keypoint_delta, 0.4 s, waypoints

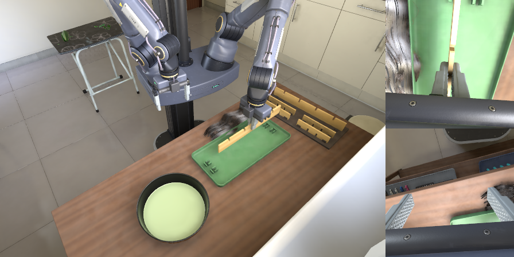R -97 585 703, 0 100 0, 88 0 47, 110. L 210 670 647, 3 100 2, 60 0 -80, 5. Base. Camera 748, -3 72 69, 100 4 0

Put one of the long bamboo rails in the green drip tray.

R500500500 L453515467502500506508500498 B500500500
